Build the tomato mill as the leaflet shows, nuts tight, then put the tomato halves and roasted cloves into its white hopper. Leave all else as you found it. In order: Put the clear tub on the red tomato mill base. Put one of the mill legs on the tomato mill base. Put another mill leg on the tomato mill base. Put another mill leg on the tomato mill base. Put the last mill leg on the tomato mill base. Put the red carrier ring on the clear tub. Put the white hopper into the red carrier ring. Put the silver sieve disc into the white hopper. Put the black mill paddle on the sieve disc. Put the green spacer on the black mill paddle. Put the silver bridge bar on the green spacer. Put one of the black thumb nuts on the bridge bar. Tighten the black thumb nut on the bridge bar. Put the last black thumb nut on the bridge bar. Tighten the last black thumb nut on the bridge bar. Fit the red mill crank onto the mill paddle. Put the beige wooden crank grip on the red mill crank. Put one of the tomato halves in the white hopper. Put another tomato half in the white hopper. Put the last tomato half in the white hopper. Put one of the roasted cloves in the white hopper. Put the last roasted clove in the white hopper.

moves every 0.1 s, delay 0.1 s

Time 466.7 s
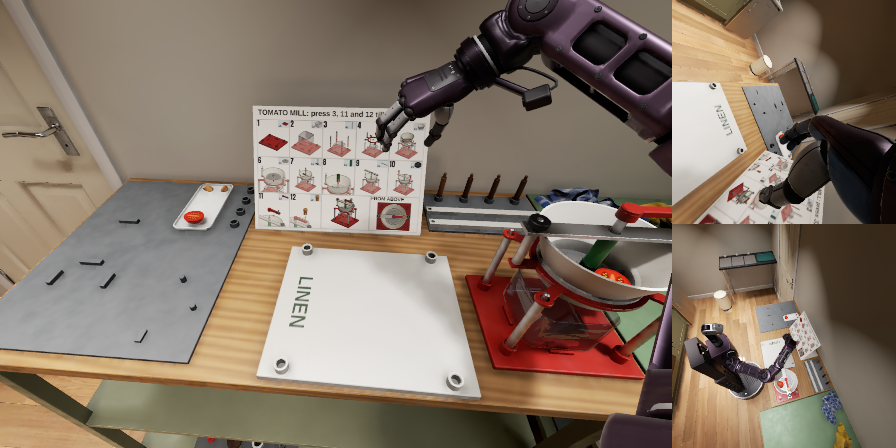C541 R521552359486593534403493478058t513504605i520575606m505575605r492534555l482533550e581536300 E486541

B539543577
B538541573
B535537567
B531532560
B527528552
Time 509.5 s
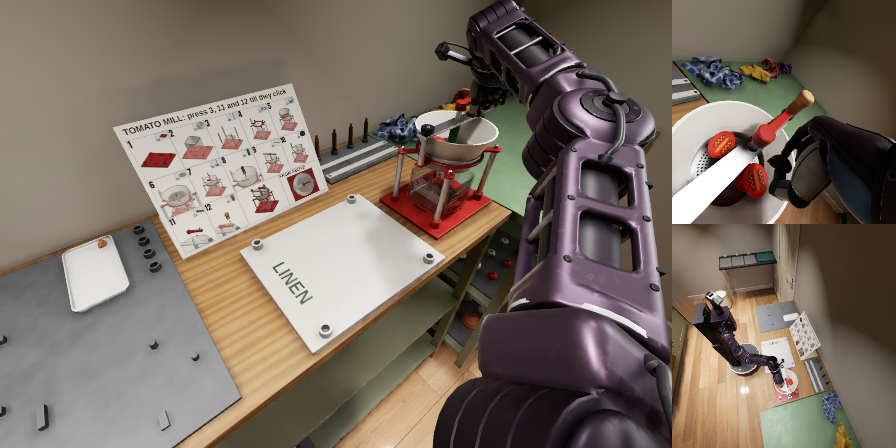C542 R568568411500600503565498576006t514525591i515550592m505537554r492535549l482535544e559539325 E463542

R501532498
R500533499
R499528499
R499520498t500503499i501497498
R499510498t500501500i500499500
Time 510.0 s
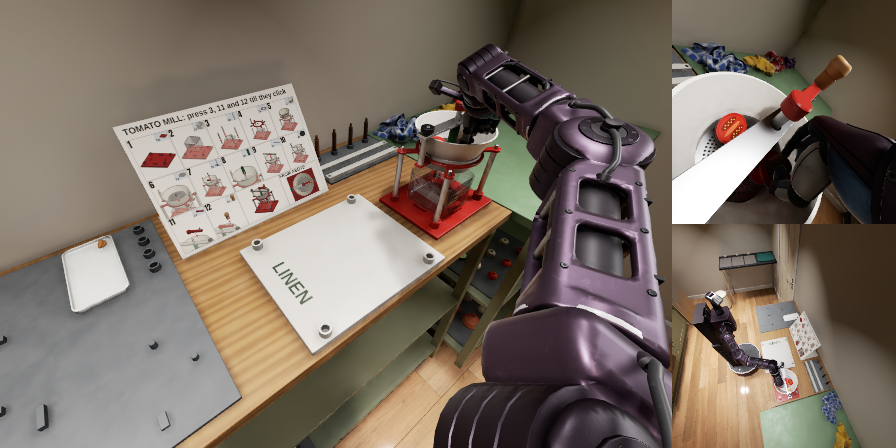C542 R569583411501600503565498576006t514525591i515550592m505537554r492535549l482535544e562544324 E463542

Rt500499500i500501500
Rt500496500i500503500
Rt499494500i499506500
Rt500495500i499509499m500499504r500500502l500499503
Rm500499506
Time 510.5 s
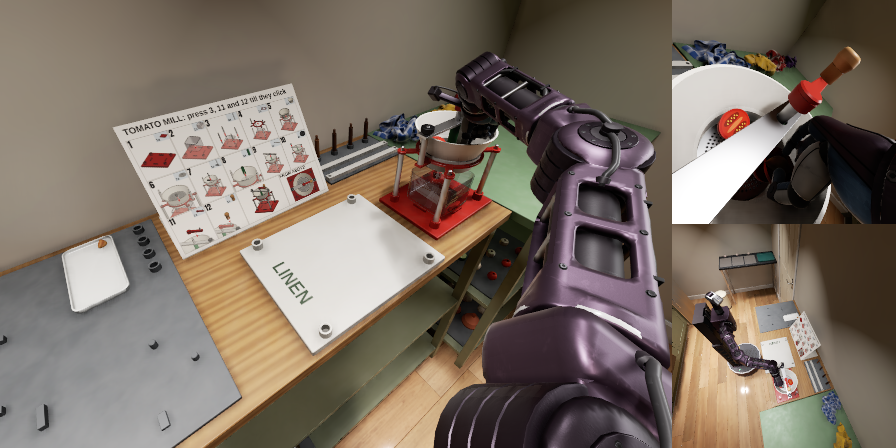C542 R569584411500600503565498576014t513520591i514556592m505537555r492535549l482534544e563545324 E463542

Rm500499506r500499505
Rm500500504
Rm500500503r500499504l500500501
Rl500500501
Rl500500501
Rl500500501
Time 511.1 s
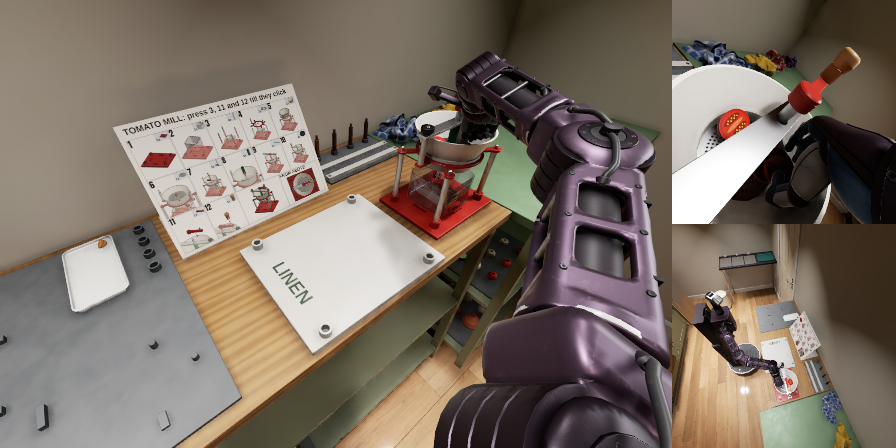C542 R569584411500600503565498576016t514519591i514560591m505536562r492534555l482534548e563545324 E463542

R500497498l500499503
R499486498
R499472499
R499462499e490482502
R499457498
R499455497500498500500
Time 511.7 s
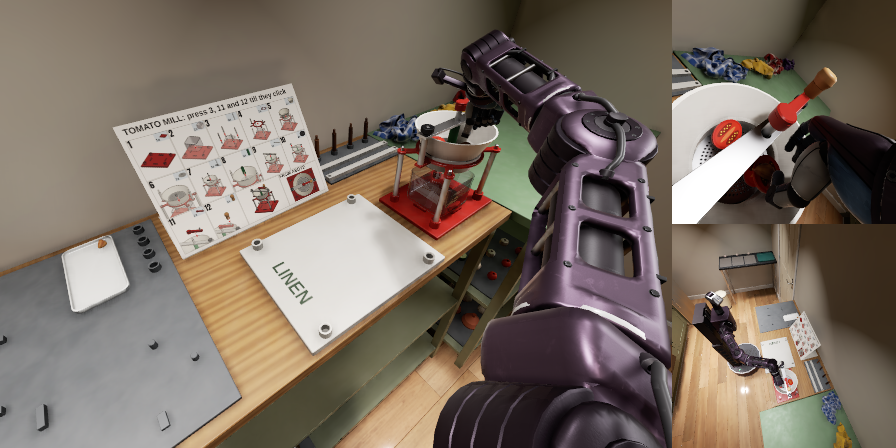C542 R569572411500600503565498576017t514519591i514560591m505536562r492534555l482533550e560539324 E463542

R498459496500494500500
R497472495500489499500
R496486493500485499500
R496494492500482500500
R496497492500482500500
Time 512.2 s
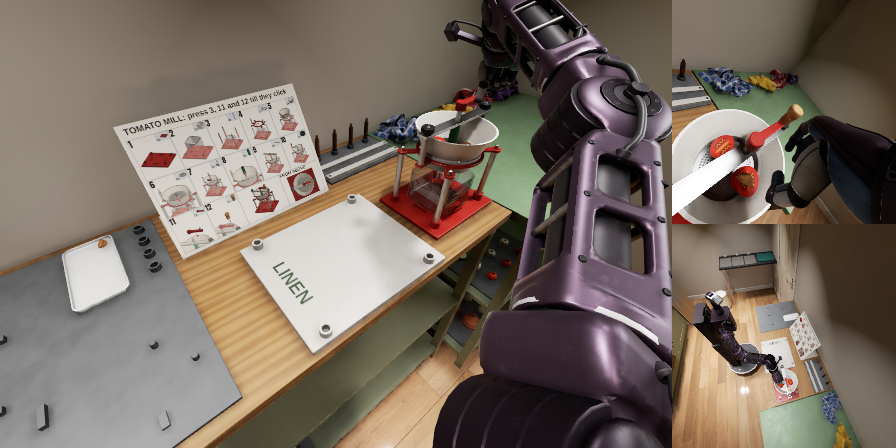C542 R568558409500600503553497585017t514519591i514560591m505536562r492534555l482533550e560535323 E463542

R495498493500482500500
R494498493500482500500
R495499493500482500500
R496499492500482501500
R495499492500482501500
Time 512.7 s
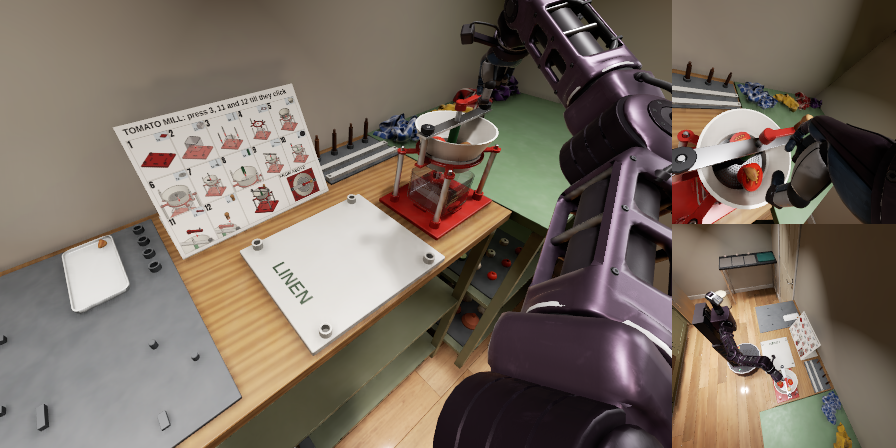C542 R565557406499600503519497598017t514519591i514560591m505536562r492534555l482533550e568539319 E463542

R495498493500482500500
R495498493500482500500
R495499493500482500500
R496499493500482500500
R496499493500483500500
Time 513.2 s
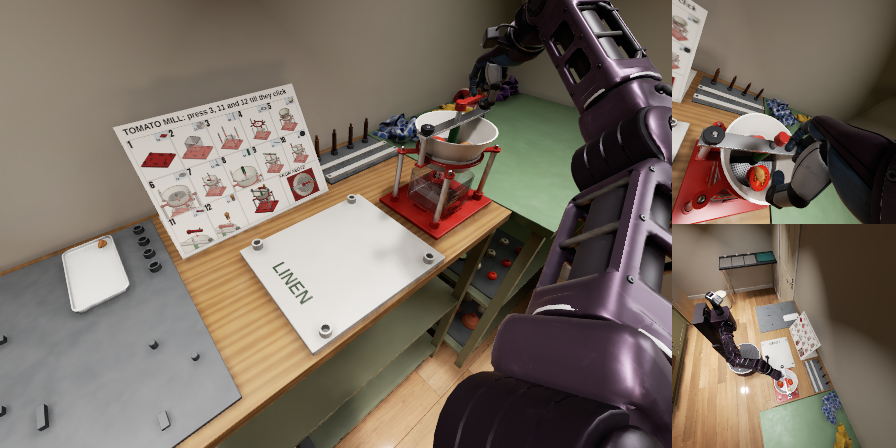C542 R563556403498600503485497599017t514519591i514560591m505536562r492534555l482533550e570540318 E463542

R496499494500486500500
R496499495500490500500
hold
hold
hold
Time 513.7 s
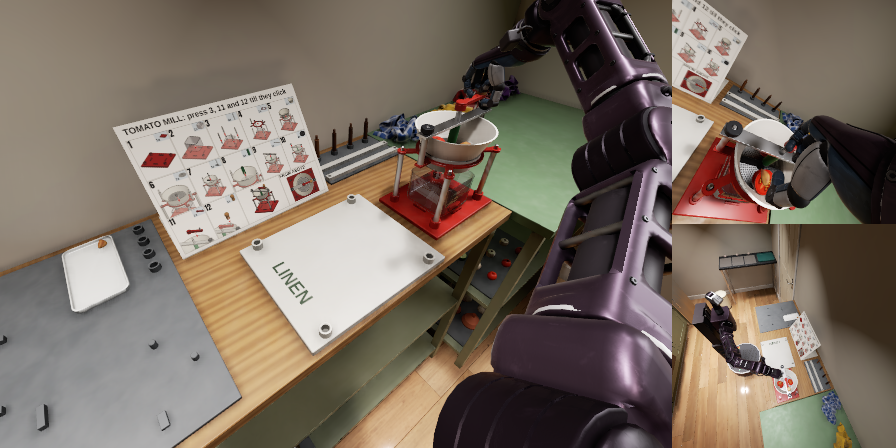C542 R562556401498600502467497594017t514519591i514560591m505536562r492534555l482533550e570540318 E463542

B500500502
B500499508
B500498518
B501497528
B501496536
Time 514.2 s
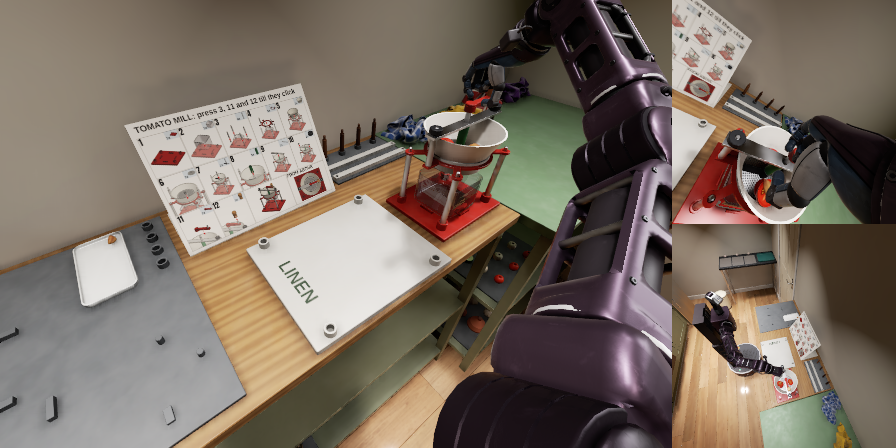C542 R562556401498600502468497595017t514519591i514560591m505536562r492534555l482533550e569540318 E463542

B501495544
B501494552
B502493559
B502493566
B502493571
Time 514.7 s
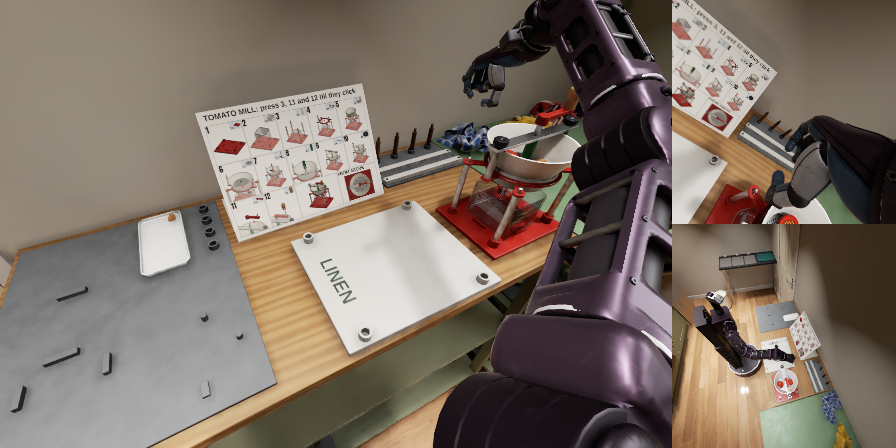C542 R562556401498600502468497595017t514519591i514560591m505536562r492534555l482533550e569540318 E463542

B502492577
B503491579
B503491581
B503491582
B502491584
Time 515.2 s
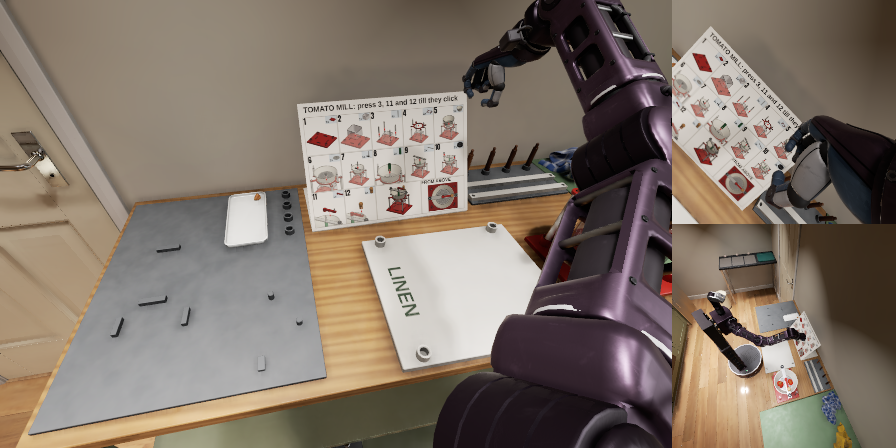C542 R562556401498600502468497595017t514519591i514560591m505536562r492534555l482533550e569540318 E463542

B502491582
B502491580
B503492577
B502492572
B502493566
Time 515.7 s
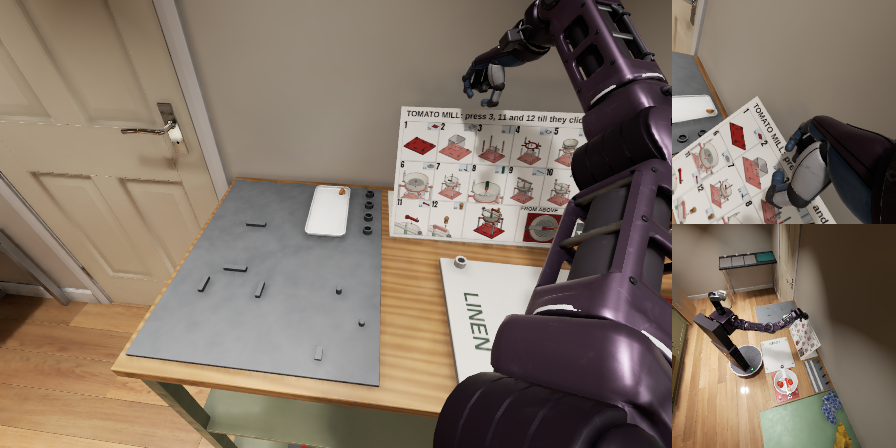C542 R562556401498600502468497595017t514519591i514560591m505536562r492534555l482533550e572540316 E463542

B502493560
B502494552
B501495545
B501496537
B500497527
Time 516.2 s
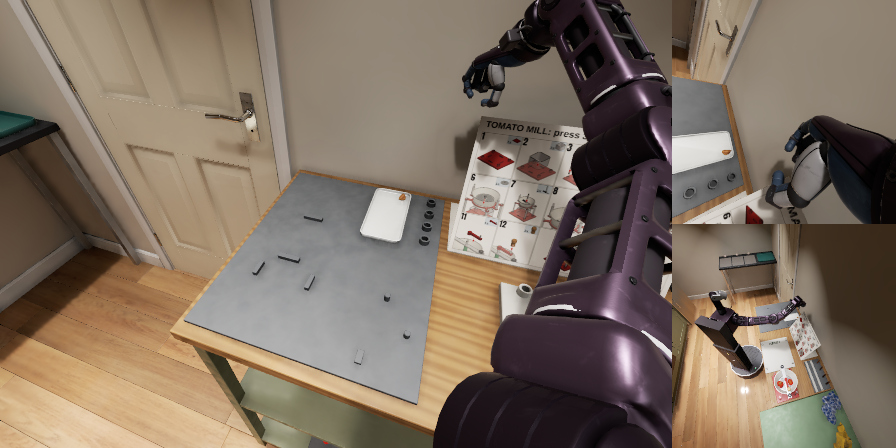C542 R562556401498600502468497595017t514519591i514560591m505536562r492534555l482533550e570540318 E463542

B500498519
B500499509
hold
hold
R497512502501497498500 B500500500
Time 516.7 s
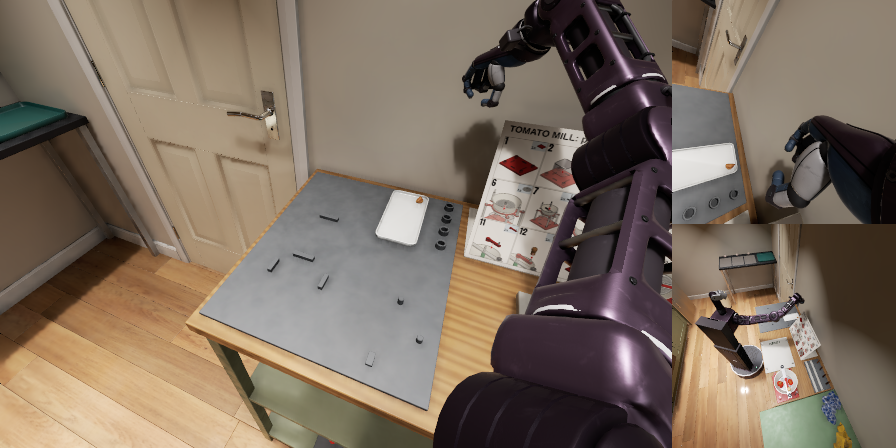C542 R562556401498600502468497595017t514519591i514560591m505536562r492534555l482533550e570540318 E463542

R493527506503494495500
R491539510504491493500
R490545511505490492500
R489548511505489491500
R489548511505489491500
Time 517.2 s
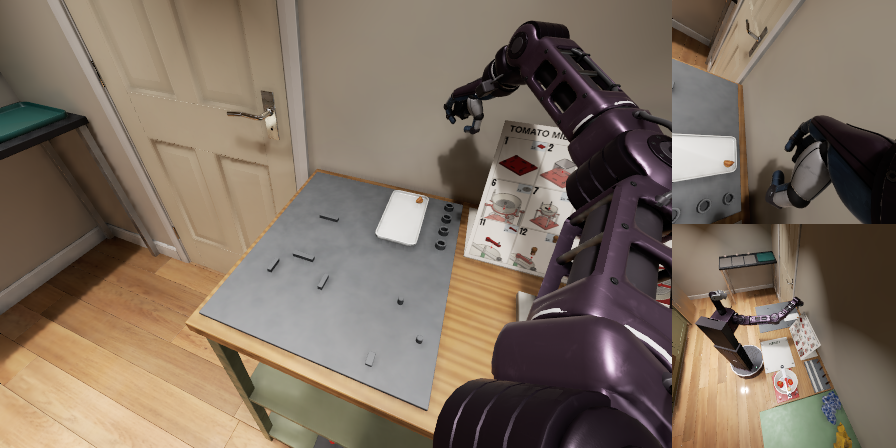C542 R558576406510599509453496588017t514519591i514560591m505536562r492534555l482533550e571547318 E463542

R489549512505489491500
R489549512506489492500
R489549512506489492500
R490548511505489491500
R490548511505489491500e481513514
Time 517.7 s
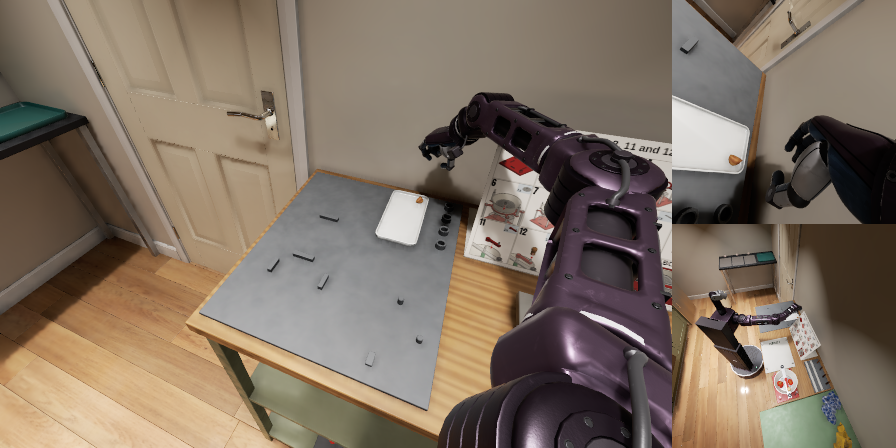C542 R553602414522595521436498577017t514519591i514560591m505536562r492534555l482533550e566554322 E463542

R490545511505490492500e478516513
R493535508504493494500e481516510
R495526503502496497500e486514507
R498513500501498499500
R499504499
